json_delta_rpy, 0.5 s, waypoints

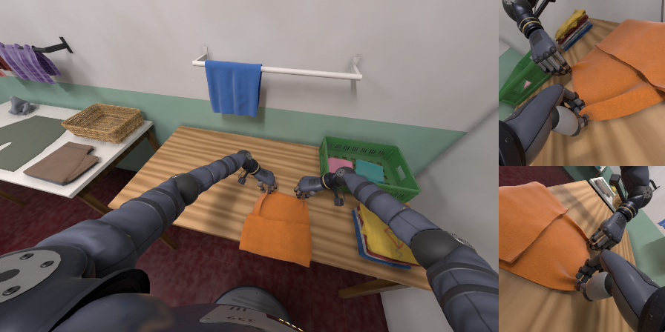R 589 -124 36, 9 4 -100, 0 100 4, 0, tips 16 41 122, 21 58 125, 4 55 124, -12 52 122, -27 55 109. L 593 49 15, 0 -6 -100, 0 100 -6, 5, tips 17 -41 122, 21 -60 124, 4 -61 124, -12 -57 122, -28 -59 109. Base. Head 14 48. Camera 125 19 714, 65 16 -74, 24 -97 0

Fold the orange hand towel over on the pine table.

{"right": {"position": {"x": -2.4, "y": -0.4, "z": 17.4}, "rotation": {"roll": -0.1, "pitch": -3.8, "yaw": 0.0}, "thumb": {"thumb_x": 0.2, "thumb_y": 9.4, "thumb_z": -3.6}, "index": {"index_x": -0.6, "index_y": -8.5, "index_z": -3.1}, "middle": {"middle_x": 0.0, "middle_y": -1.0, "middle_z": -0.4}, "ring": {"ring_x": 0.0, "ring_y": -0.1, "ring_z": 0.0}, "little": {"little_x": 0.1, "little_y": 0.0, "little_z": 0.0}}, "left": {"position": {"x": -5.8, "y": 2.2, "z": 25.5}, "rotation": {"roll": 1.2, "pitch": -6.9, "yaw": 0.3}, "grip": 0.00, "thumb": {"thumb_x": -0.1, "thumb_y": -6.8, "thumb_z": -2.2}, "index": {"index_x": -0.9, "index_y": 7.0, "index_z": -2.0}, "middle": {"middle_x": 0.0, "middle_y": 3.2, "middle_z": -0.7}, "ring": {"ring_x": 0.0, "ring_y": -0.4, "ring_z": 0.0}, "little": {"little_x": 0.0, "little_y": 1.0, "little_z": 0.0}}, "base": {"forward": -0.1, "left": 0.0, "turn_left": 0.0}, "head": {"pan": -0.1, "tilt": 0.0}}
